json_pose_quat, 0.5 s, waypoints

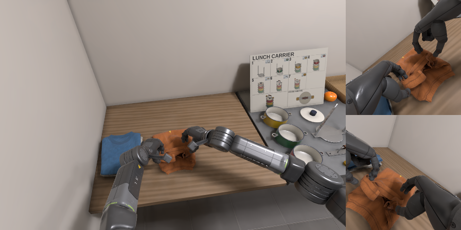R 735 73 64, 16 23 -96, 98 9 18, 41, tips 15 19 124, 24 75 125, 6 75 125, -10 40 66, -22 39 59. L 730 207 57, 8 -19 -98, -89 43 -16, 27, tips 15 -25 124, 24 -66 126, 6 -69 125, -10 -40 66, -21 -39 59. Base. Camera 242 279 764, 69 -20 -69, -32 -95 -4
{"right": {"position": [0.735, 0.073, 0.064], "rotation": [0.017, -0.660, -0.737, -0.140], "gripper": 0.041, "thumb": [0.015, 0.019, 0.124], "index": [0.024, 0.075, 0.125], "middle": [0.006, 0.075, 0.125], "ring": [-0.010, 0.040, 0.066], "little": [-0.022, 0.039, 0.059]}, "left": {"position": [0.730, 0.207, 0.057], "rotation": [0.015, 0.522, -0.846, 0.105], "gripper": 0.027, "thumb": [0.015, -0.025, 0.124], "index": [0.024, -0.066, 0.126], "middle": [0.006, -0.069, 0.125], "ring": [-0.010, -0.040, 0.066], "little": [-0.021, -0.039, 0.059]}, "base": [0.000, 0.000, 0.000]}

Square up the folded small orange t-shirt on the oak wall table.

{"right": {"position": [0.737, 0.063, 0.061], "rotation": [0.031, -0.669, -0.734, -0.112], "gripper": 0.042, "thumb": [0.015, 0.018, 0.124], "little": [-0.021, 0.039, 0.059]}, "left": {"position": [0.737, 0.204, 0.057], "rotation": [0.016, 0.522, -0.846, 0.104], "gripper": 0.009, "thumb": [0.015, -0.033, 0.125], "index": [0.024, -0.054, 0.126], "middle": [0.006, -0.058, 0.126], "ring": [-0.010, -0.041, 0.065]}}
